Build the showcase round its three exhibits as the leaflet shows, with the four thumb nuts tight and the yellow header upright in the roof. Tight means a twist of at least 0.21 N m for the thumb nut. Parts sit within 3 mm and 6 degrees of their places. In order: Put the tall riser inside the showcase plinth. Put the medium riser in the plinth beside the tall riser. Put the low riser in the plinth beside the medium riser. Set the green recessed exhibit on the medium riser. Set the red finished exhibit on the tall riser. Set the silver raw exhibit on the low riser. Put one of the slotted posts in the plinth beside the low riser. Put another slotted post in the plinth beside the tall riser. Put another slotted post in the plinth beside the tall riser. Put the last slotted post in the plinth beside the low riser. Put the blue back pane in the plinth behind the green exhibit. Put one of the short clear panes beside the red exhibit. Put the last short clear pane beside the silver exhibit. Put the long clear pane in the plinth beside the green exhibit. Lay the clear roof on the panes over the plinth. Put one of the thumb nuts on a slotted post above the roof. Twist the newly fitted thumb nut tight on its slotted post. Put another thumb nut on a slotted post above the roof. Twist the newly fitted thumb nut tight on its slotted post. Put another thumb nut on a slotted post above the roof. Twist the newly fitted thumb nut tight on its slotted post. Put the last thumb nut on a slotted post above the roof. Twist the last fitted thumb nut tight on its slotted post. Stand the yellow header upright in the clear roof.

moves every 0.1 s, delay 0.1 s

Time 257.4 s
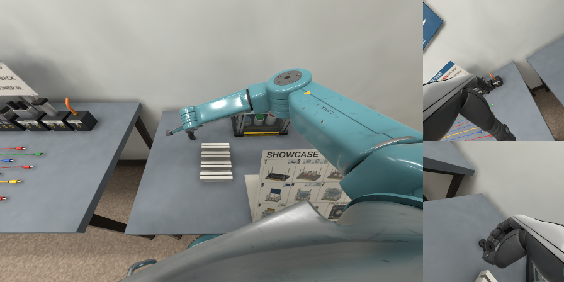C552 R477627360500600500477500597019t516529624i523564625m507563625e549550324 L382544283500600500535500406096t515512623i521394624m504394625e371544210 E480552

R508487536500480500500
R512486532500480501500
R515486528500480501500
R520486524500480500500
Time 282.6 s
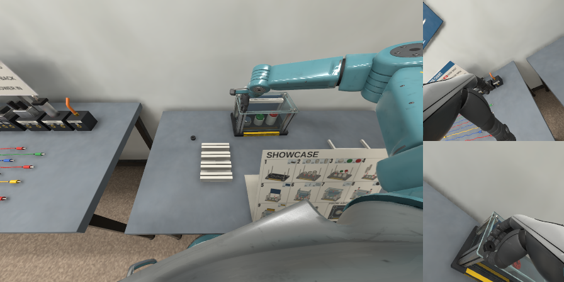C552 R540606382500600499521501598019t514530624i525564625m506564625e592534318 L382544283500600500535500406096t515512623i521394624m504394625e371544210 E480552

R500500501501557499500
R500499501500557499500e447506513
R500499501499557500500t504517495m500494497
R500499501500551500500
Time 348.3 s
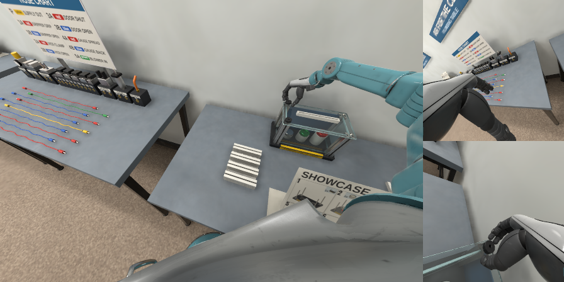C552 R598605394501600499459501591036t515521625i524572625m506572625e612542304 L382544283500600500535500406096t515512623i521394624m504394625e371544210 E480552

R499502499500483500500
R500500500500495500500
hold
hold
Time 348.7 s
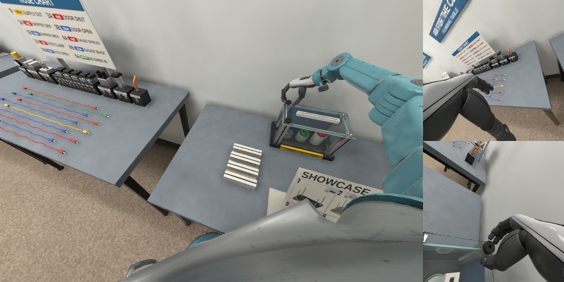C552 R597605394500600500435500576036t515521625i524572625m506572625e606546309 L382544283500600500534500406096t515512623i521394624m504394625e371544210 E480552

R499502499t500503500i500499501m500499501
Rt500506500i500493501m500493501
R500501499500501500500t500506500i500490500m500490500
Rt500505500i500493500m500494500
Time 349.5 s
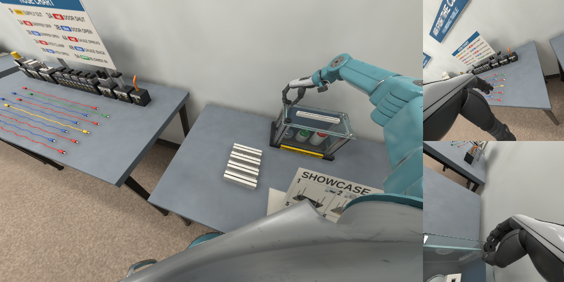C552 R597606394500600500436500577023t515528624i524565626m507566626e607546308 L382544283500600500535500406096t515512623i521394624m504394625e371544210 E480552

R501500499500519500500i499492498
R501500499500529500500t502514496i499492498
R501499499500534500500t502516495i499491497m500492496
R500500499500536500500i498490497m500491496
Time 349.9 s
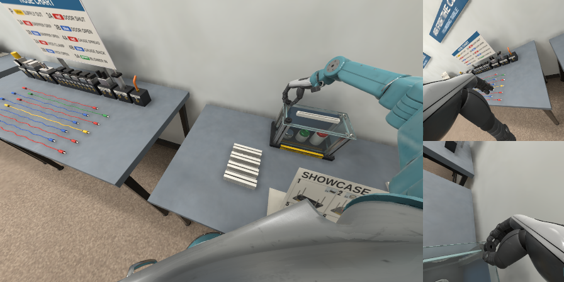C552 R597606394500600500457501590020t515529624i524564626m506564625e612544304 L382544283500600500535500406096t515512623i521394624m504394625e371544210 E480552

R500500499500536500500
R500499499500538500500
R500499500501542500500
R500500500501545500500
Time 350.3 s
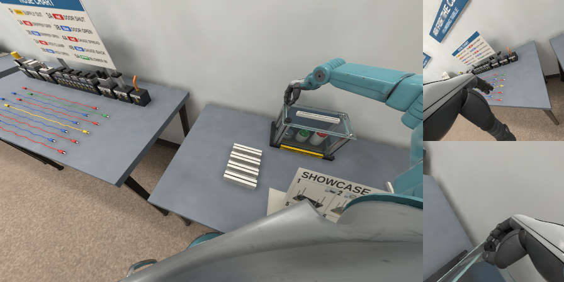C552 R597606394500600499507501600019t515530624i524564626m506564625e614541302 L382544283500600500535500406096t515512623i521394624m504394625e371544210 E480552

R500499500500548500500
R500499500500550500500
R500499500500550499500
R500499500500549499500
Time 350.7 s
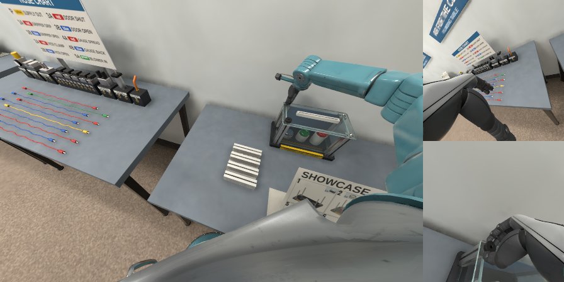C552 R597606394499600500575501566019t515529624i524564625m506564625e603543311 L382544283500600500535500406096t515512623i521394624m504394625e371544210 E480552

R500499500500546499500e453503528
R500499500500542499500
R499499500500528500500
hold
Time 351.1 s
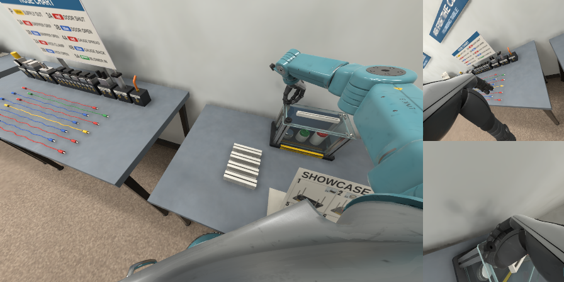C552 R597606394500600500599500515019t515529624i524563625m506564625e588544320 L382544283500600500535500406096t515512623i521394624m504394625e371544210 E480552

R500499499500502500500
hold
hold
R499499500499498500500t501510497i499494498m500495498
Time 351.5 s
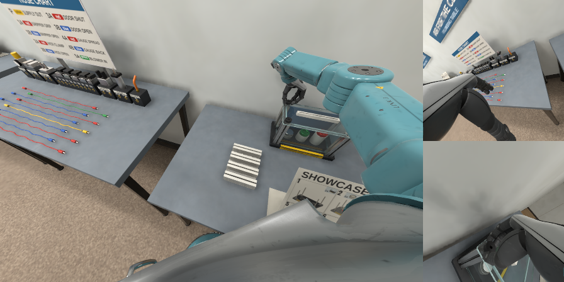C552 R597606394500600501600500504019t515529624i524563625m506564625e583545321 L382544283500600500534500406096t515512623i521394624m504394625e371544210 E480552

R499499500499494500500t500502500i500499500m500499500
R500499500500480500500t500499500i500501500m500501500
R500499500500466500500t500498500i500501500m500501500
R500500499500457500500t500498500i500502500m500502500
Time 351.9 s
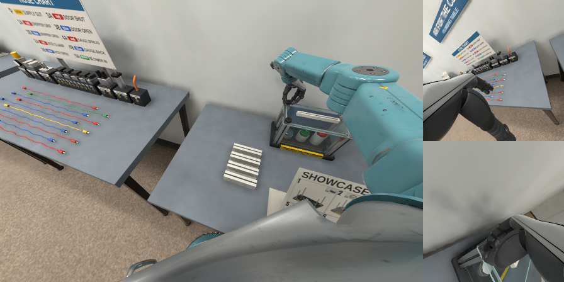C552 R597606394500600500599500515022t515528624i524565626m506565626e588545320 L382544283500600500535500406096t515512623i521394624m504394625e371544210 E480552

R500500499500452501500t500498500i500502500m500502500
R500500499500449501500t500494500i499507500m500506500e542493470
R501500499500449501500t500496500
R501500499500451501500
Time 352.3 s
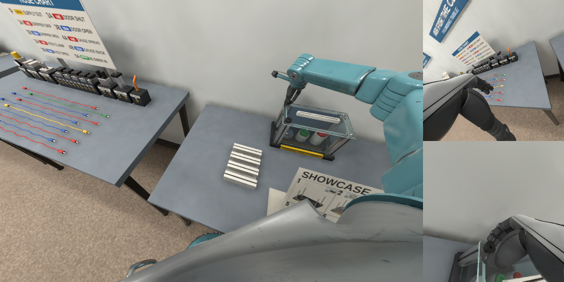C552 R597606394500600499568500573028t515525624i524568626m506568625e606542309 L382544283500600500534500406096t515512623i521394624m504394625e371544210 E480552

R501500500501455501500
R501500500500459501500
R501500501500462501500
R501500501501464500500
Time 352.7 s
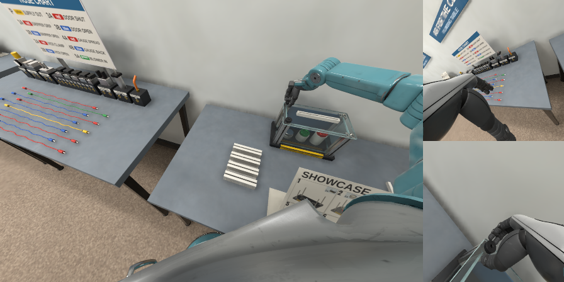C552 R597606394500600499509501600035t515522624i523573626m506572625e614542301 L382544283500600500534500406096t515512623i521394624m504394625e371544210 E480552

R502500501501464500500
R502500501500463500500
R500499501500462500500
R499500500501470500500
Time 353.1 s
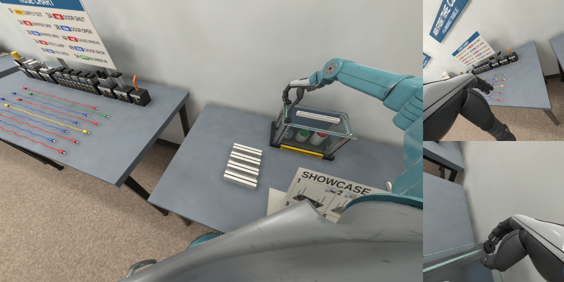C552 R597606394500600499458501591035t515522624i523573626m506572625e612544303 L382544283500600500535500406096t515512623i521394624m504394625e371544210 E480552

R499500500501484501500
hold
R500500500
hold
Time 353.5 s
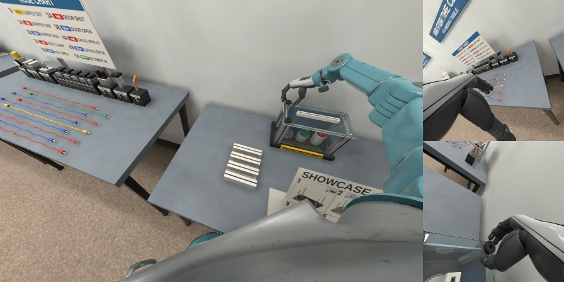C552 R597606394499600500435499576035t515522624i523573626m506572625e606547308 L382544283500600500535500406096t515512623i521394624m504394625e371544210 E480552

Rt500502501i500496500m500497500
Rt500504501i500494500m500495500
R500499500500501499500t500505500i500494500m500495500
Rt500506500i500493500m500495500
R500500500500501500500t500506500m500495500
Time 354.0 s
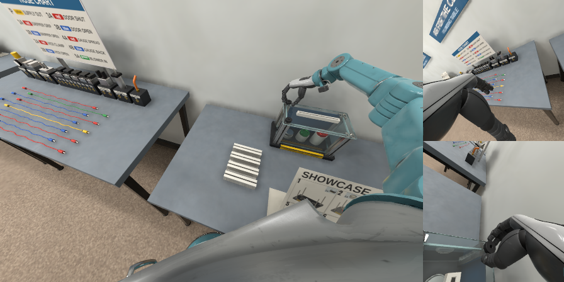C552 R597606394500600500435500576027t515525625i523568626m506568626e606547308 L382544283500600500534500406096t515512623i521394624m504394625e371544210 E480552

Rt500501500i500498500m500499500
R500500499500501500500t500506498i500496498m500497498
R500500499499504500500t501513496i499493497m500495497
R500500500499508500500t501515495i499492497m500493497
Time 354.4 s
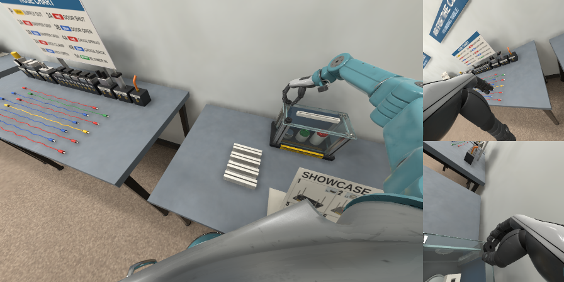C552 R597605394500600500436500577022t515528625i524565626m506565626e607547308 L382544283500600500534500406096t515512623i521394624m504394625e371544210 E480552

R501500500500519500500t502515495i499491497m500492497
R500500500501530500500t502515495
R500499499501535500500t502516495i498490497m500492497
R500499499500536500500
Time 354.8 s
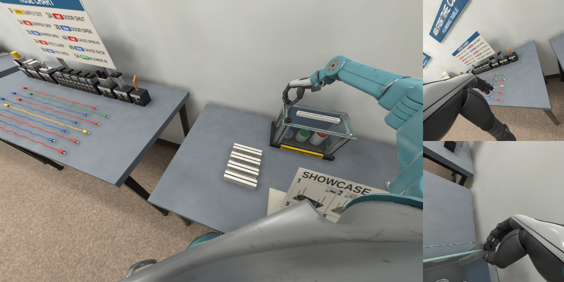C552 R597606394500600500458500591020t515530624i524564625m506565625e612545303 L382544283500600500534500406096t515512623i521394624m504394625e371544210 E480552

R500500500500536501500
R500500500500539501500
R500500500500543500500
R499499500500547500500
